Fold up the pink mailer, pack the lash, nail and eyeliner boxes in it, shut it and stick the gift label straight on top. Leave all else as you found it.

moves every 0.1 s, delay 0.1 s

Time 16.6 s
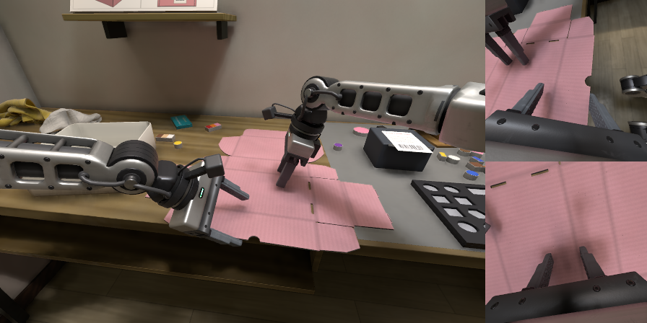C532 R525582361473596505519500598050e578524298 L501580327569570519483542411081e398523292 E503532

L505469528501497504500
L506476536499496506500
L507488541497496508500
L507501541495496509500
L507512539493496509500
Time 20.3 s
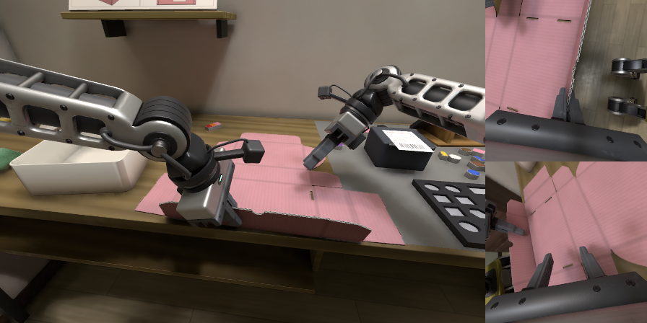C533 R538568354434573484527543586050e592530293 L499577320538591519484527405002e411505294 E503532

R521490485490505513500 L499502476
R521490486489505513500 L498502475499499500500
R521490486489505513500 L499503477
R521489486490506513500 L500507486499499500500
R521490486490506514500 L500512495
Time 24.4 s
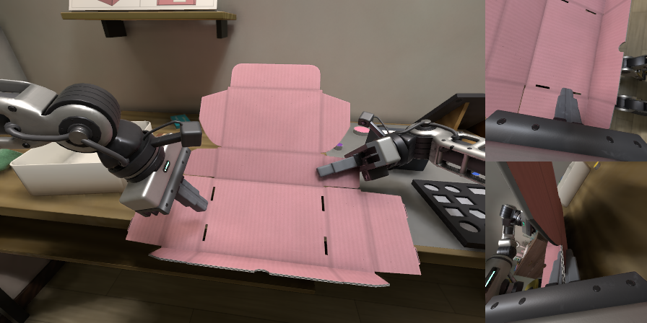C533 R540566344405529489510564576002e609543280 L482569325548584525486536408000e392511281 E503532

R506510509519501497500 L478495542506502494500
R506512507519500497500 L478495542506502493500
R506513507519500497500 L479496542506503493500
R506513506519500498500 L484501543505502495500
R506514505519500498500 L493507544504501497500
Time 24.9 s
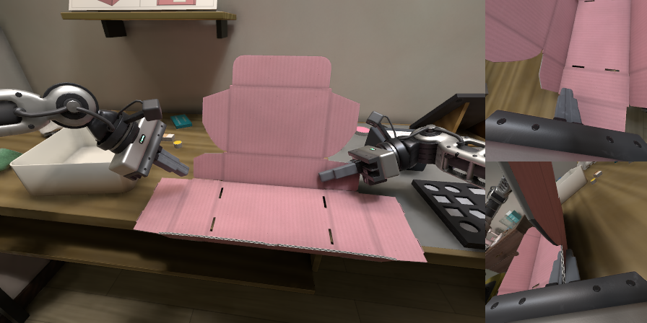C533 R543572348406535500513534593002e610546278 L470567349560574531487547412000e388521280 E503532

R505511504514500498500 L501513544502501498500e521508525
R502505502507500499500 L506516544
L507514533
L504507515
L501501503
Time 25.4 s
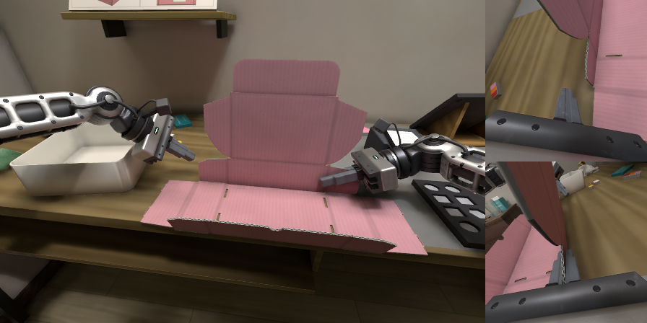C533 R545576349407537508514514598002e612548275 L470573371563571532488549414000e398527292 E503532

hold
hold
L521507498
L538513493
L525508479500501501500
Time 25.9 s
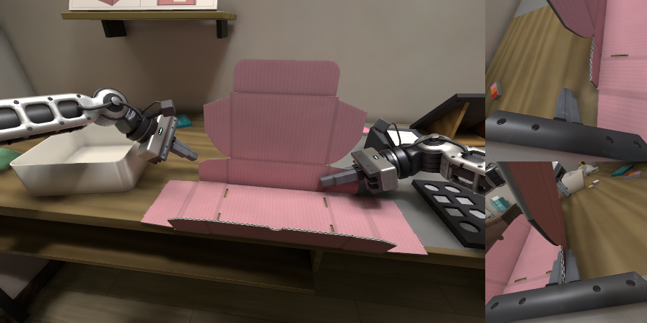C533 R545576350407537508514514598002e612548275 L474574372563571532488550414000e401527294 E503532

L501498465
L496493458e476486477
L504494457e482484480
R500502500 L517495462
L528496470
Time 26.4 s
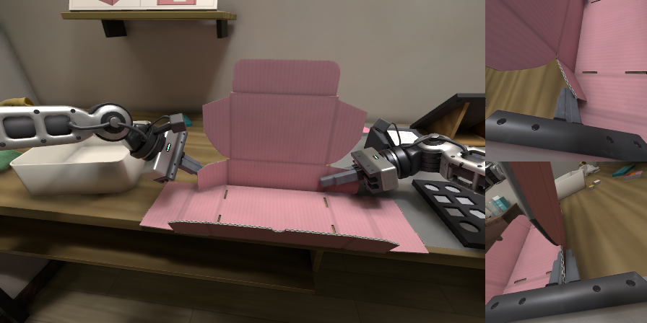C533 R545576349407537507513514598002e612548275 L480574353563571532487550414000e394521287 E503532

L538498482
L541500495
L539503510e534492523
L533502518e532498521
L518486504497500499500e513496507
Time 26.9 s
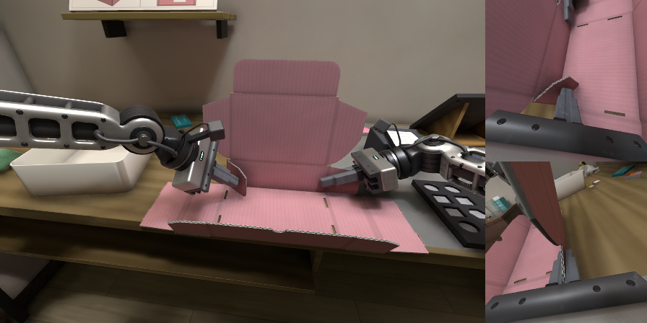C533 R545576349407537508514514598002e612548275 L499574347562571532487550414000e405514294 E503532

L503469483495501498500e493489491
L490467470494501498500
L483476465493501499500
L476488463493501499500
L472497462493501499500
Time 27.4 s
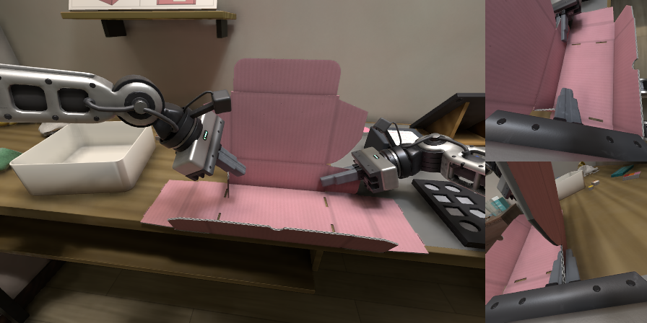C533 R545575350407537508514514598002e612548275 L500561338564573525487542410000e402510290 E503532

L470501461493501499500
L470502461494501499500
L469503461493501499500e470513465
L470506463493501500500
L474517470495501500500
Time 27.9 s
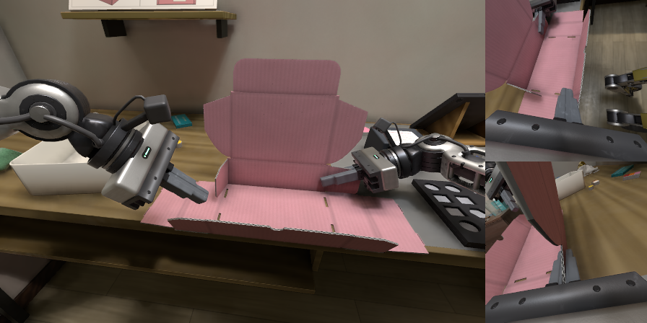C533 R545575350407537508514514598002e612548275 L484561317566574515487531406000e385516273 E503532

L479531479496501500500
L486542490
L492543500
L494522515
L496498528
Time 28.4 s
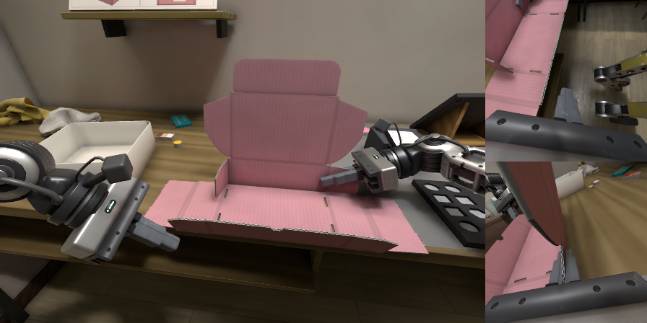C533 R545575350407537508514514598002e612548275 L474578308567574510486526405000e377526264 E503532

L501487534500500500500e511488519
L507486533
L516486530
L524489525
L530495518
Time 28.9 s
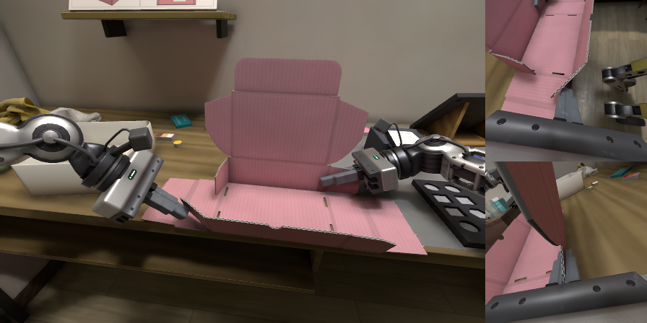C533 R545575350407536509515514598002e612548275 L477573324566574510485526404000e384522275 E503532

L534501510
L535507500e523490522
L533511491e522489518
L527512482e516489511
L520508476e511488505
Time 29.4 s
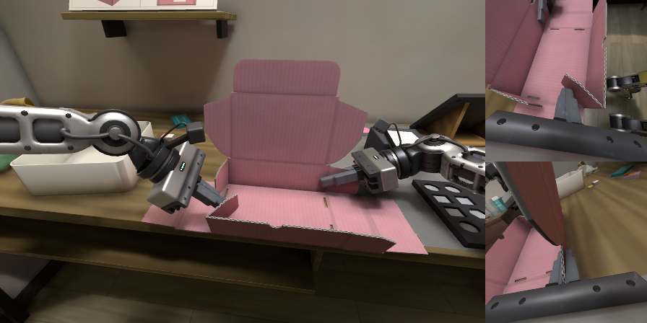C533 R545576350407537508514514598002e612548275 L494575327566574510485526405000e397516288 E503532

L511484487498500501500e505486499
L504464500497500501500
L501471504
hold
hold
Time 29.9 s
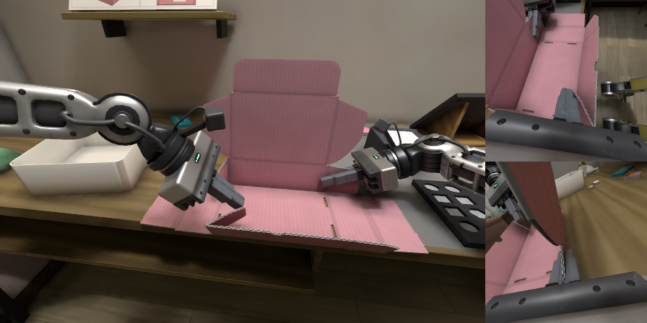C533 R545576350407537508514514598002e612548275 L500566322566575508485523404000e400510288 E503532

hold
hold
hold
L500501501
hold
L500501501
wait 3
L485487502498500502500
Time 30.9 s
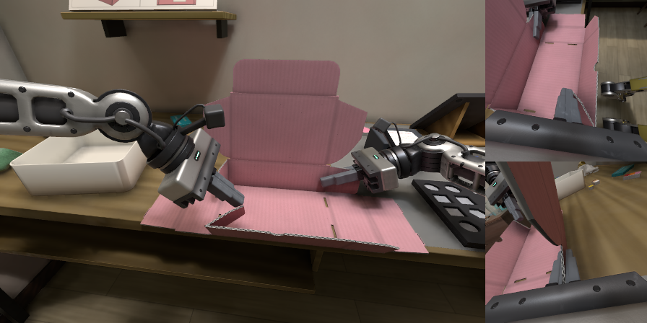C533 R545576350407537508514514598002e612548275 L500566323566575508485523404000e400510288 E503532

L469476502496500503500
L457481500496500502500
L451494499497499502540e472511473
R499500500500500503500 L449502498497499502540e473512471
R500499499501500506500 L449507498496500502540
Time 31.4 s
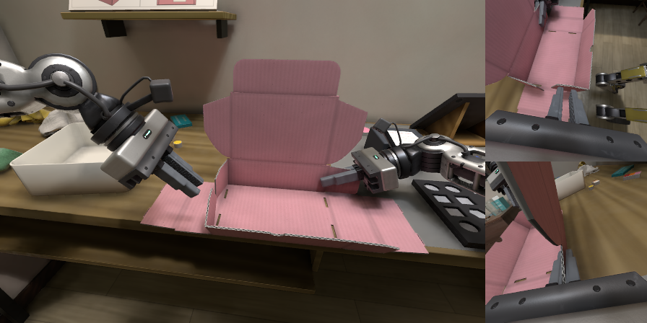C533 R545576349407537508514514598002e612548275 L480559323563578505486517403028e389513279 E503532

R500498499501501507500 L449511499496500502540
R500498499501501507500 L450515499496500502540
L452519500497500503529
L455523500497500503500
L469534500
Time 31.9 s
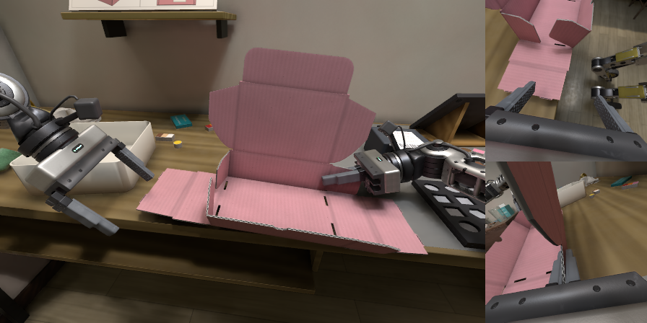C533 R546574349405529509513513598002e612550274 L452567322560580500485511402110e378523265 E503532

L484542500499500501500e497508495
L494528500e500502500
L499508501e500502501
Le500502501
hold
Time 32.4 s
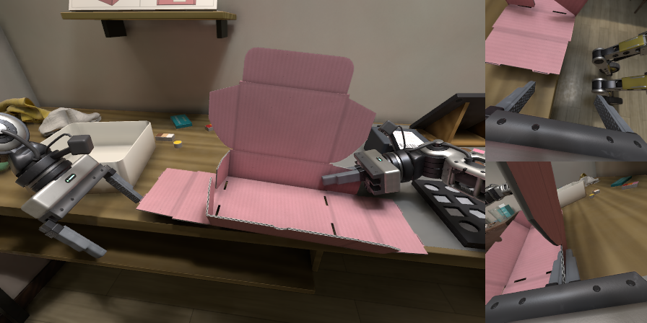C533 R546574349405529509513513598002e612550274 L446580322559581498485509402110e376528262 E503532

L502500500500500499500
L512499498499500496500
L523498496498501492500
L529497495498501490500
L531496495499501490500
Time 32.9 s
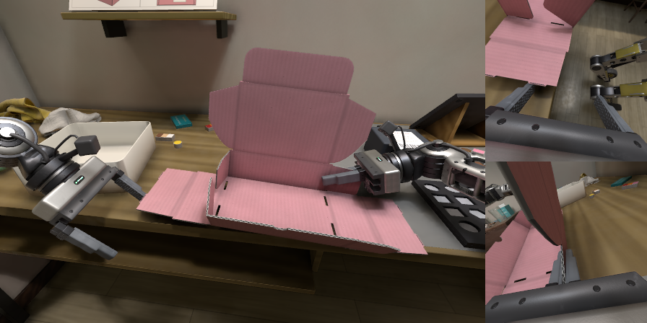C533 R546574349405529509513513598002e612550274 L452580321565576497485508401110e377528263 E503532

R495502499499500501500 L540491494502501494500e507493513
R492502499500500500500 L547488493504502499500e511486519
R497504499501501496500 L540487495507500505500
R497504499503501495500 L532489496510499511500
R497503498506501495500 L531493496512498513500
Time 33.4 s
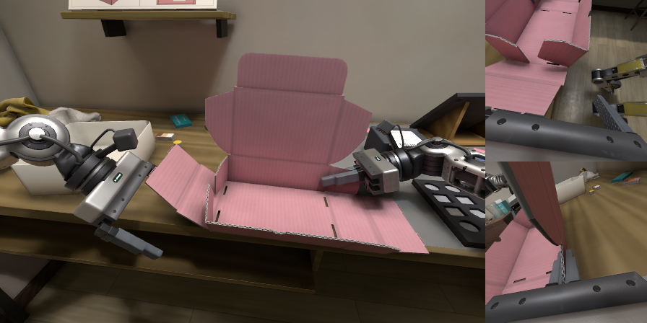C533 R545575349406534509514512598002e613549274 L472574318567574503486516402110e381523270 E503532

R497502498508501496500 L530494497513497512500
R498502499506501498500 L518481499514497509500e516468506
L506469501514498507500e508472494
L508479502513498505500
L517495501511498503500
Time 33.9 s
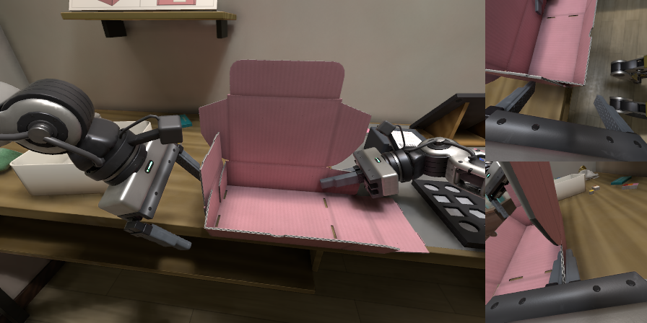C533 R545575348408537513515502599002e614548272 L482564318551582526486538409110e389507275 E503532

L522505498506498503500
L522508498501499504480
L519504508497499504500
L516500519495499504500
L515498525494499505500
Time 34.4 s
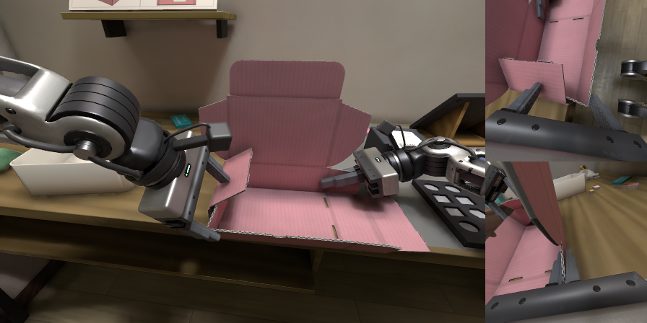C533 R545575349408537513515502599002e614548272 L493565320544584533487542410090e401498282 E503532

L514499525494498505495
L512504518491498508500e530496518
L510510509488497511500
R497502498499498500500 L507512504487497513500
L502513501487499513523
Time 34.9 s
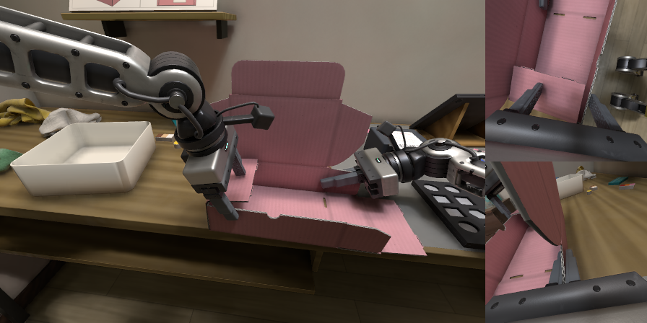C533 R545576349408537514516502599002e615548272 L499567328528594520486525404085e417496292 E503532

L497509496490505511500
L492504493494512509500
L489501491495516508500
L489501491496516507500
L490501495498516507500
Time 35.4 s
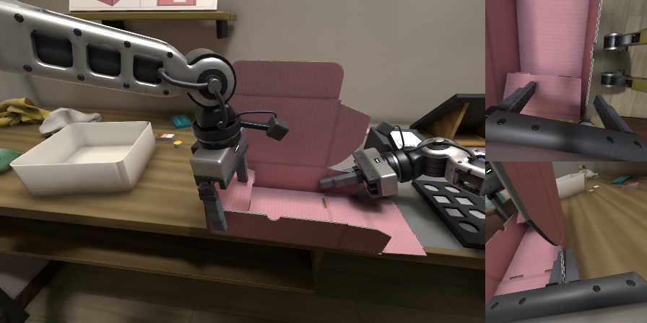C533 R544576348408537513515503599002e614548272 L496569325511599505466509406108e425498296 E503532

L491501500499517506500
L492501503500517506500
L493501504502517505500
L493501505502517505500e502499499
L493501505502517505500
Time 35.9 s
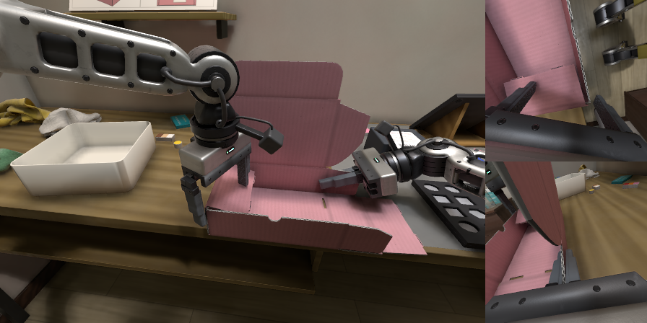C533 R544576348408537512514503599002e614548273 L492569326502600506437506422108e426499297 E503532

L493500505502517505500
L493500505502517505500
L493501505502517505500
L494501505502517505475
L496501505503516504500
